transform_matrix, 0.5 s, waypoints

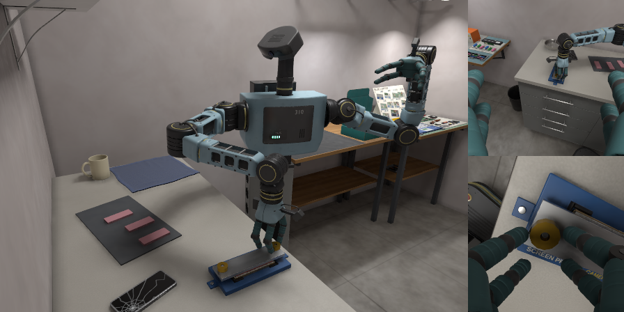R 504 -178 922, 0 0 -100, 71 -71 0, 31, tips 18 -24 131, 19 24 131, -19 23 131, -19 -24 131. L 290 301 1330, 55 -78 -29, -81 -58 4, 112, tips 19 66 131, 19 -66 131, -19 -66 131, -19 66 131. Base. Camera 1184 -394 1440, -92 16 -35, 17 98 -1
right matrix: 0.705 0.709 0.001 0.504 0.709 -0.705 -0.001 -0.178 0.000 0.001 -1.000 0.922; gripper: 0.031; thumb: 0.018 -0.024 0.131; index: 0.019 0.024 0.131; middle: -0.019 0.023 0.131; ring: -0.019 -0.024 0.131
left matrix: 0.202 -0.813 0.546 0.290 -0.218 -0.581 -0.784 0.301 0.955 0.039 -0.295 1.330; gripper: 0.112; thumb: 0.019 0.066 0.131; index: 0.019 -0.066 0.131; middle: -0.019 -0.066 0.131; ring: -0.019 0.066 0.131
base: 0.000 0.000 0.000

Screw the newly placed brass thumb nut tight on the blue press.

right matrix: -0.491 0.871 -0.002 0.526 0.871 0.491 -0.001 -0.180 0.000 -0.002 -1.000 0.923
left matrix: 0.200 -0.813 0.547 0.290 -0.219 -0.581 -0.784 0.301 0.955 0.037 -0.294 1.330
